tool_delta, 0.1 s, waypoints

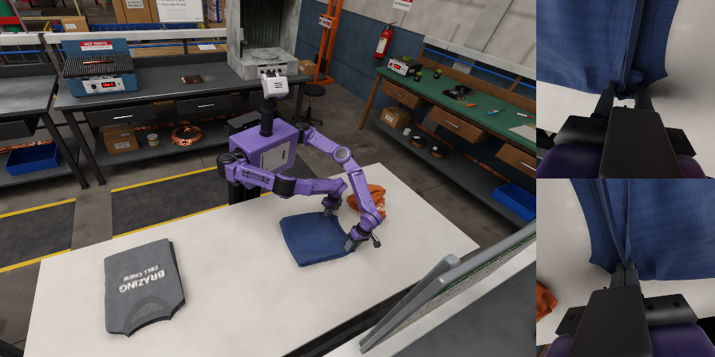R 401 1058 903, -3 100 -1, -93 -4 -37, 6. L 486 1069 703, -18 98 -9, 93 20 32, 37. Base. Camera 1909, 5 67 74, 100 -7 0

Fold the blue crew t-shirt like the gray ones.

R500500500499500501501 L499498504504499500492 B500500500
